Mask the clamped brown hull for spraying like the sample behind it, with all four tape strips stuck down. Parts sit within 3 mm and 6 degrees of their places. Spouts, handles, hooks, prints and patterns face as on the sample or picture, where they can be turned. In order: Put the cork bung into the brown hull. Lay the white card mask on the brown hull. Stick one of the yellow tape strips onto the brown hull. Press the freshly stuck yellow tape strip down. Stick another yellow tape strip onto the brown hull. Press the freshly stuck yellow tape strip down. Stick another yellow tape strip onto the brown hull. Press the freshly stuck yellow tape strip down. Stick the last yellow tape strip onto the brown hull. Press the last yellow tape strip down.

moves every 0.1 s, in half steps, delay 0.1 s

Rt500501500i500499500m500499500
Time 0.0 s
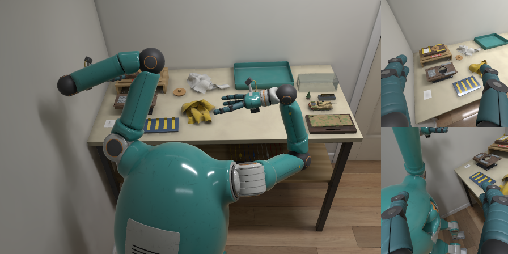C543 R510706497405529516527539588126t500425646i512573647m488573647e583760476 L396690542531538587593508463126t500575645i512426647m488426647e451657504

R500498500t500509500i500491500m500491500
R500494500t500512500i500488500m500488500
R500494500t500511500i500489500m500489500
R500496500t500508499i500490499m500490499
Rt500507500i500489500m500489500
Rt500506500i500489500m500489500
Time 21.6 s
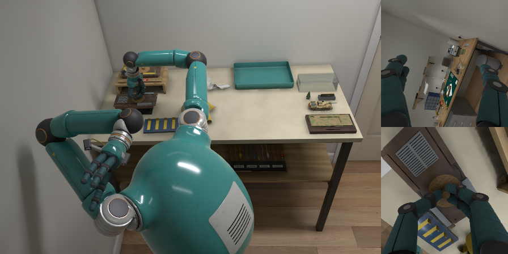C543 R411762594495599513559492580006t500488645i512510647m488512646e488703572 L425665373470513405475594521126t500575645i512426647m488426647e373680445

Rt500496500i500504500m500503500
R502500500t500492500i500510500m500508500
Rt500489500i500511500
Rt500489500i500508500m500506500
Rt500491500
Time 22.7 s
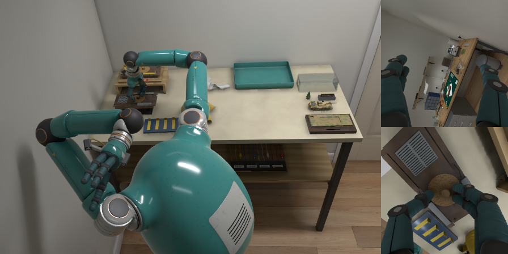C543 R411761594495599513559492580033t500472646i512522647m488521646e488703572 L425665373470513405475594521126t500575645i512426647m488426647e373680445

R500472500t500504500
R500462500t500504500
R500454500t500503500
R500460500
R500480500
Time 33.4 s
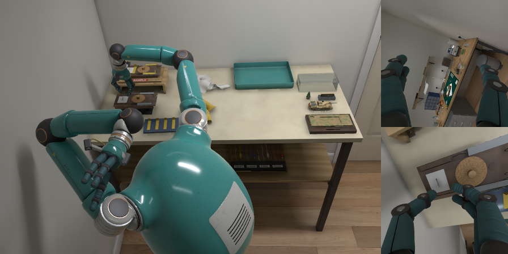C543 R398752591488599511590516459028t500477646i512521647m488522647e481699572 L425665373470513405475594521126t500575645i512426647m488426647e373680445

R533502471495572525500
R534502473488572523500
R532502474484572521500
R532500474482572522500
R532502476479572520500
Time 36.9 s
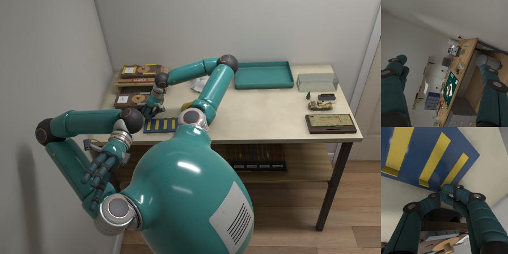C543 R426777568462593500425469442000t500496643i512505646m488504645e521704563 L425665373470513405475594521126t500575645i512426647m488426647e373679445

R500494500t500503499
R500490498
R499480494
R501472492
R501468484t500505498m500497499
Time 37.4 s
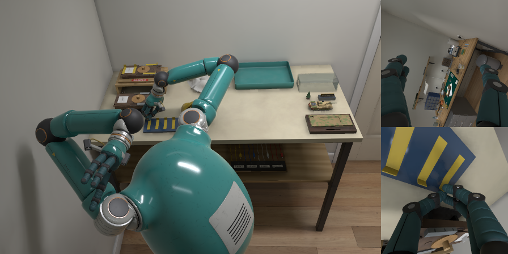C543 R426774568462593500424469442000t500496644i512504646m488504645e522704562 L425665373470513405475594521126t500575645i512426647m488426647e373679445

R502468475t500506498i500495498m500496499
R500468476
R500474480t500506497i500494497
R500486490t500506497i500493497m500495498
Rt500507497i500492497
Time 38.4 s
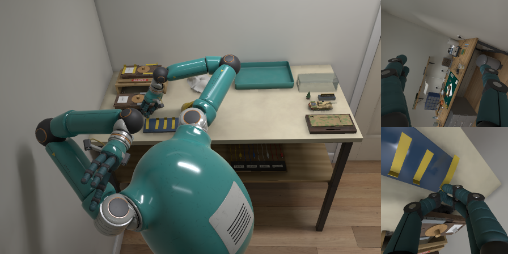C543 R426765562463593500424470442000t500497644i512504646m488503645e522703562 L425665373470513405475594521126t500575645i512426647m488426647e373679445

R463440533513504494500i500491496
R453430543522504498500t500510495m500493497
R447434553529506505500i500490495
R440446560533506512500
R433466567525506514500t500511494i500489495m500492496
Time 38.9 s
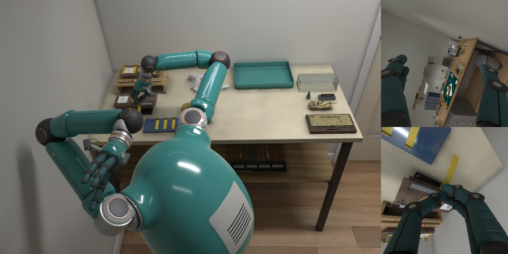C543 R414749574464591519422482441000t500497644i512504646m488503645e509701567 L425665373470513405475594521126t500575645i512426647m488426647e373679445

R430484572512504510500t500512493i500488494m500491495
R428502574499500504500
R428516574486498501500e427496513
R435524569475496496500m500491496e421498511
R445522563467494496500
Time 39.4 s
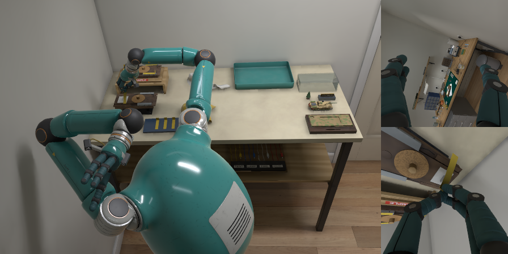C543 R395748594460590520422478441000t500498643i512503646m488503645e490700571 L425665373470513405475594521126t500575645i512426647m488426647e373680445

R453524555462494495500
R462518546464494494500
R472512534471494495500
R485506517486498499500
hold
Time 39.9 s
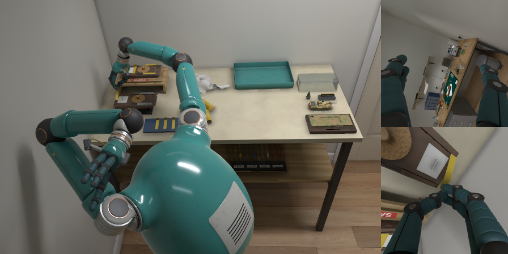C543 R384753605465593488424464446000t500498643i512503646m488503645e468705572 L425665373470513405475594521126t500575645i512426647m488426647e373680445

hold
hold
hold
R501514504492508501500
R503530504486516501500
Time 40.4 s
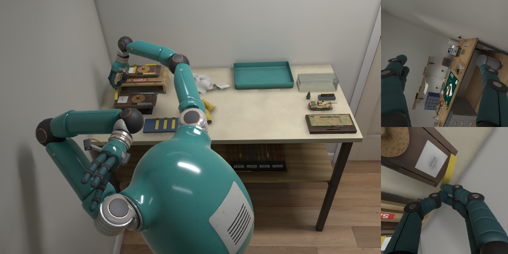C543 R384754605464592488423463449000t500498643i512503646m488503645e469706572 L425665373470513405475594521126t500575645i512426647m488426647e373680445

R505534503488514500500
R502528502494508501500
R500522502
R500518502
R500516502
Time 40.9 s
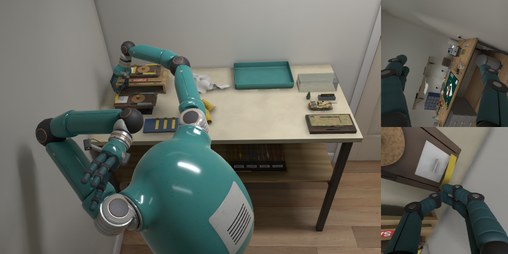C543 R385761605462591485419460457000t500498643i512503646m488503645e469709573 L425665373470513405475594521126t500575645i512426647m488426647e373680445

R500514502
R498512500
R500510500
R500506500
R500504500
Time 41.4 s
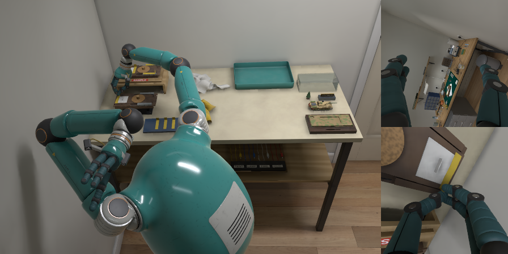C543 R385764606462591485419460457000t500498643i512503646m488503645e469710573 L425665373470513405475594521126t500575645i512426647m488426647e373680445

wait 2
R500502500
R500500500
R500498502
R499494504
R499490506
R501486508
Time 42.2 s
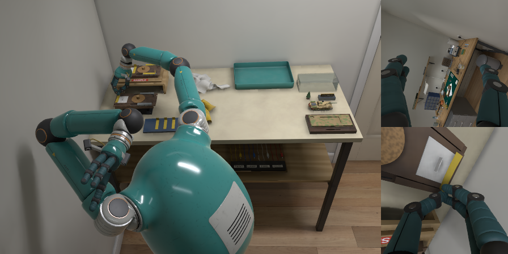C543 R385763606462591485419460457000t500498643i512503646m488503645e469710573 L425665373470513405475594521126t500575645i512426647m488426647e373680445

R501480508
R499474506
R501472504
R501474504
R501480504
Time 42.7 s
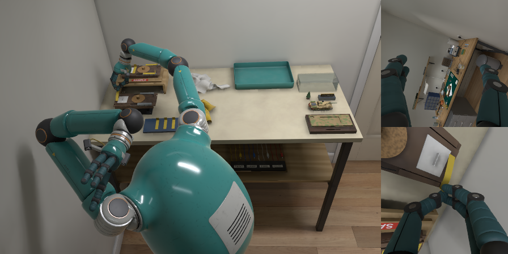C543 R385756608462591485419460457000t500498643i512503646m488503645e467708572 L425665373470513405475594521126t500575645i512426647m488426647e373680445

R500486500
hold
R500498500
hold
hold
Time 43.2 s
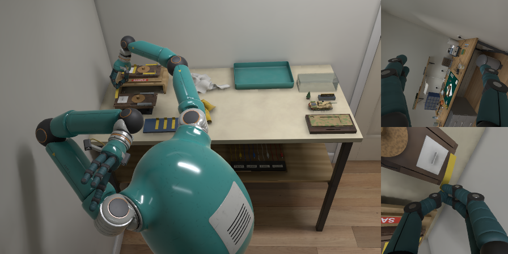C543 R385754608462591485419460456000t500498643i512503646m488503645e467707572 L425665373470513405475594521126t500575645i512426647m488426647e373680445

R500512490498502498500
R498522480498506498500
R499526484
R499524494
R500522500
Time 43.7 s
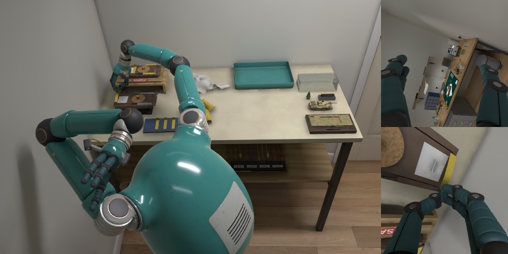C543 R385759605463592485418460459000t500498643i512503646m488503645e469708573 L425665373470513405475594521126t500575645i512426647m488426647e373680445

R500518502
R500514502
R498512500
R498512500
R500512500
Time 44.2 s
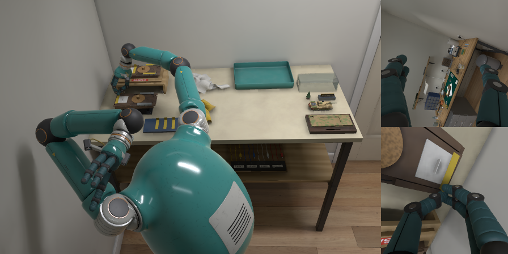C543 R385764606463592485418460459000t500498643i512503646m488503645e469710573 L425665373470513405475594521126t500575645i512426647m488426647e373680445

R500508500
hold
hold
Rt500509495i500491495m500493496
R500502500t500500499i500499498m500500499
Rt500490502i500508501m500509501
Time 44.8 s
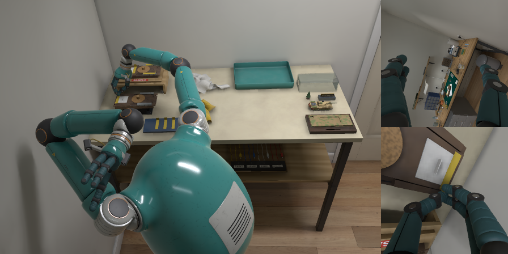C543 R385764606462591485418460459000t500498643i512503646m488503645e469710573 L425665373470513405475594521126t500575645i512426647m488426647e373680445

Rt500487502i500511501m500511501
Rt500486503i500512502
Rt500486503i500508501m500506501
Rt500487503i500503500
Rt500489503
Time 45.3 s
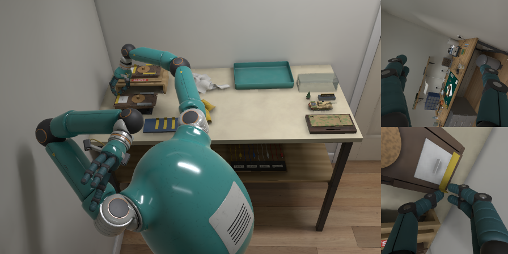C543 R384763605462591485418460459009t500489643i512515647m488514646e469710573 L425665373470513405475594521126t500575645i512426647m488426647e373680445

Rt500489503i500499499
Rt500489504i500499500
Rt500489504
Rt500489504
Rt500489504
R503506504t500478503i500509500m500509500
R505502503t500474503i500510500m500511500
R506494499515496495500t500473502
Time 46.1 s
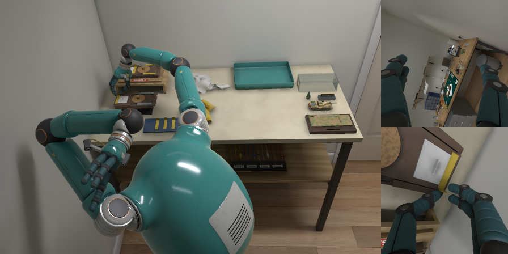C543 R384762605462591485418459459024t500479645i512520647m488520646e469709573 L425665372470513405475594521126t500575645i512426647m488426647e373680445

R511488492541488488500t500477502i500505500m500505500
R513488483565480480500
R514490477584472472500t500498500
R509494470571476477500t500512499e511472494
R501504463535488490500t500515499e503482495
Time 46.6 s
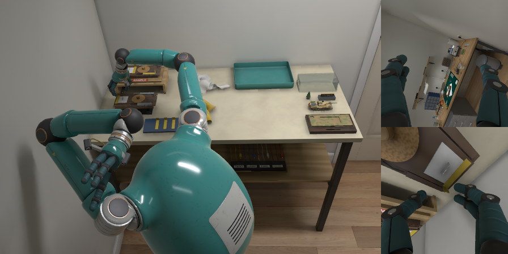C543 R387760602476593529425501434048t500459647i512525647m488525647e475701572 L425665373470513405475594521126t500575645i512426647m488426647e373680445

R498514466t500512499
R498520480
R501516492
R502510498500500498500
R502504502
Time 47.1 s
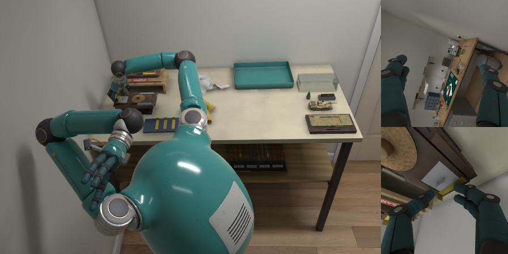C543 R387762597477590536427508433034t500473645i512523646m488525647e475701572 L425665373470513405475594521126t500575645i512426647m488426647e373679445

R501496508502498498500i500502501
R501492516i500502501
R501494526504496497500
R500502522
R500512512
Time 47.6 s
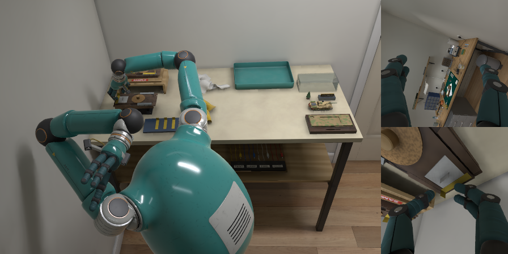C543 R387761601478590537428511431035t500473645i512525647m488525647e475701572 L425665373470513405475594521126t500575645i512426647m488426647e373680445

R501512504
hold
R501504504502498498500
R499496508503492495500
R497492517505484493500
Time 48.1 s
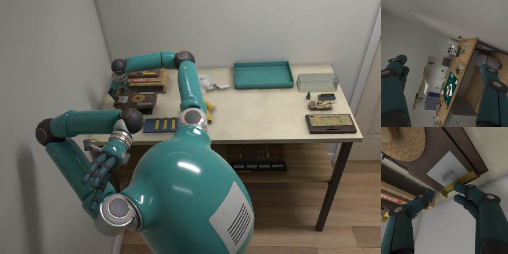C543 R387761602478590537431512429035t500473645i512525647m488525647e475701572 L425665373470513405475594521126t500575645i512426647m488426647e373680445

R494492523506476491500
R494500521506478491500
R498512511
R498514502
hold
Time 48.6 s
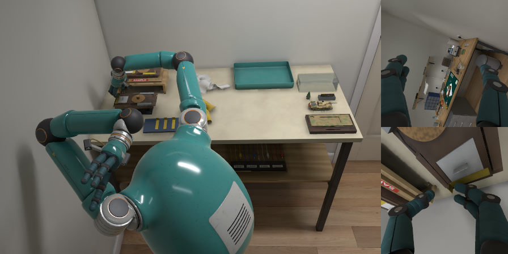C543 R386761606477590537442518421034t500473645i512525646m488525647e473702572 L425665373470513405475594521126t500575645i512426647m488426647e373679445

R502502502
R502494502
R502480500
R500466500
R500462500
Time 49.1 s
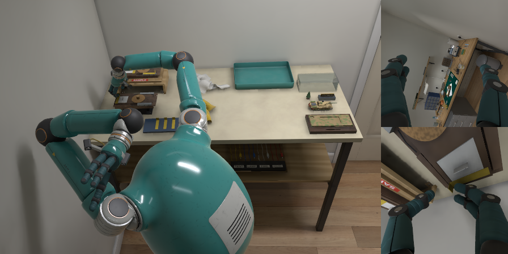C543 R386759606477590537442518421035t500473645i512525647m488525647e473701572 L425665373470513405475594521126t500575645i512426647m488426647e373680445

R500464498
R500474498
hold
hold
hold
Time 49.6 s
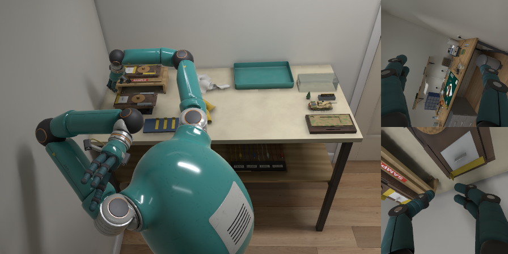C543 R386752606477590537441518421035t500473645i512525647m488525647e473700571 L425665373470513405475594521126t500575645i512426647m488426647e373680445

R520504488501500508500t500502500i500498500m500499500
R541506470503502518500t500507498i500494499m500495499
R565504454504506522500t500502500i500498500m500498500
R577502443502510522500t500508498i500493498m500493498
R581502440497512519500t500501500i500498500m500499500
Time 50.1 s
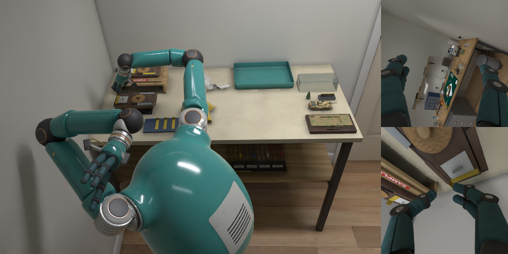C543 R396753598468585541437513423028t500477645i512522646m488522646e493701571 L425665373470513405475594521126t500575645i512426647m488426647e373680445

R580504438494512513500t500506499i500494499m500495499
R580504438487514506500t500497501i500502501m500502501
R580508438478514500500
R579516441466512494500i500504501
R577528445458510492500e557514477
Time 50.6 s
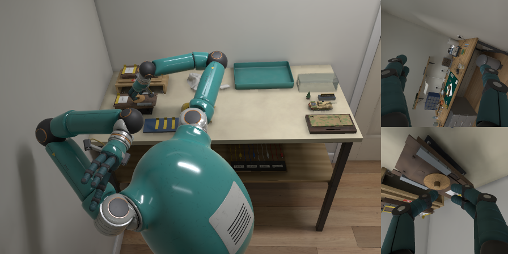C543 R418754582466587535427499432025t500478645i512520646m488521646e515702565 L425665373470513405475594521126t500575645i512426647m488426647e373680445

R570542450457508498500e564520472
R563550456462504505500e569520465
R551546466473502509500e564520464
R534538477484500511500
R516522489493500507500
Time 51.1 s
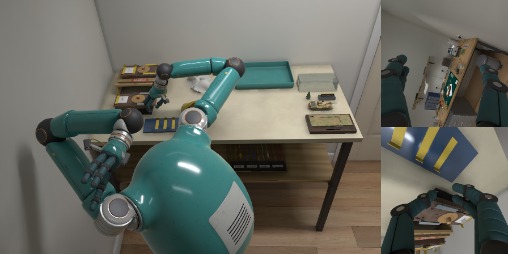C543 R435765569464593508424476440027t500478645i512522647m488521646e531707556 L425665373470513405475594521126t500575645i512426647m488426647e373680445

hold
hold
hold
R500508502t500503500i500495500m500496500
R500518502500502500500t500504500
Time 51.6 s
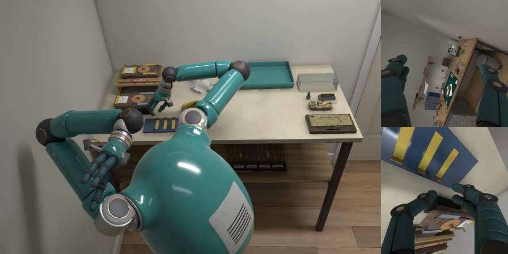C543 R436767568462592507424474440027t500478645i512522647m488521646e532707556 L425665373470513405475594521126t500575645i512426647m488426647e373680445

R500526502i500495500m500496500
R500530502500502500500t500504500i500494499m500496500
R500530500t500504500i500495500m500496500
R500526500t500504500i500495500m500496500
R500518500t500504500i500496500m500496500
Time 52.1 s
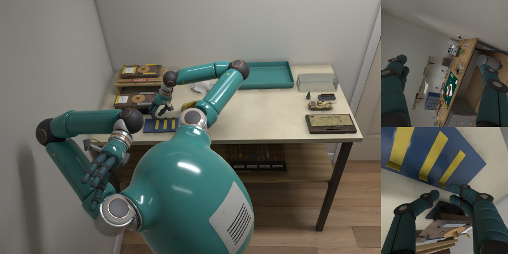C543 R436774568462592507424474441014t500484645i512514647m488515646e531707556 L425665373470513405475594521126t500575645i512426647m488426647e373680445

R498512500t500504500i500495500m500496500
R500508500t500504500i500495500m500496500
R500504502t500504501i500495500m500495500
Ri500495500m500495500
Rt500504501i500499500m500495500
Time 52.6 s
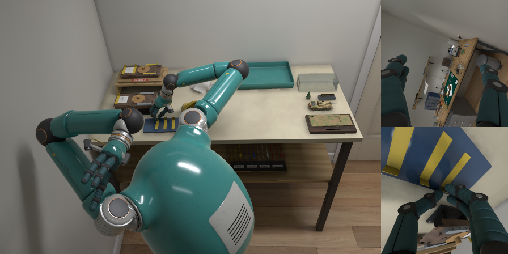C543 R436776569462592507424474441002t500490645i512508647m488510646e531706556 L425665373470513405475594521126t500575645i512426647m488426647e373680445

Rt500505500m500495500
Rt500502499i500497499m500499500
Rt500505497i500493497m500497498
R500498498t500509494i500489495m500493496
R500494498t500512493i500487494m500491495
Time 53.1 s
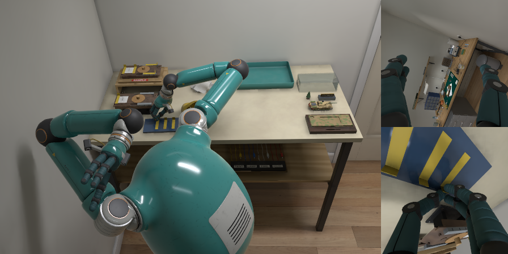C543 R436776568463592507424474441000t500495644i512505646m488504645e531706557 L425665373470513405475594521126t500575645i512426647m488426647e373680445

R500488498i500490495
R501480496i500490496m500492497
R501472492t500508496i500491496m500494497
R499466482t500510495i500489495m500493496
R500466476
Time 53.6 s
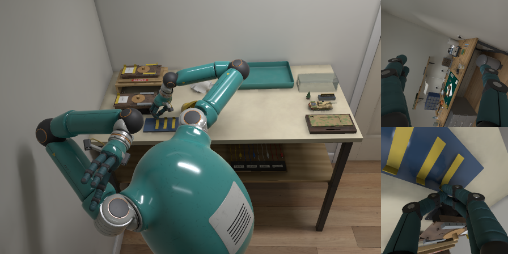C543 R436771567462592508424474441000t500497643i512503646m488503645e532706556 L425665373470513405475594521126t500575645i512426647m488426647e373680445

R500470476e504508499
R501474482m500493497
R500486490
R499496496
hold
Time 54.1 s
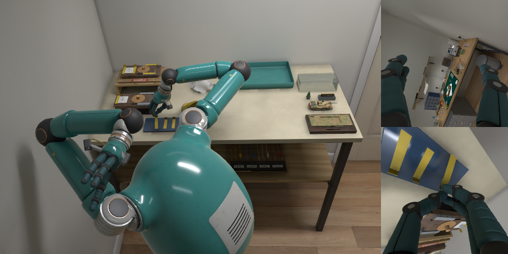C543 R436765562463592508423474441000t500497643i512503646m488503644e533707555 L425665373470513405475594521126t500575645i512426647m488426647e373680445

hold
R492480510499502496500
R480460522498502490500
R468442534502502489500
R457434544506504491500
